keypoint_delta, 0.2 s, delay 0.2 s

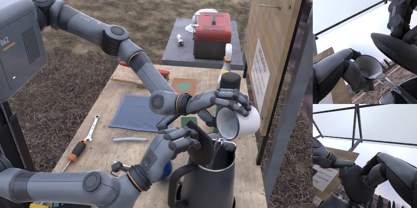R 76 472 535, 86 16 49, 15 -99 6, 5, tips 17 36 123, 24 54 124, 6 61 125, -13 50 121. L 202 466 604, 83 38 -41, -32 92 22, 74, tips 16 -3 123, 28 -93 125, 6 -95 124, -17 -91 121. Camera 761, 0 56 83, 100 1 0

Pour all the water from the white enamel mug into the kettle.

R500502499501491501499501500t499528487i498480490m500478486r500500500 L486510492532459511495484502t504456492i498523500m500513499r500505500
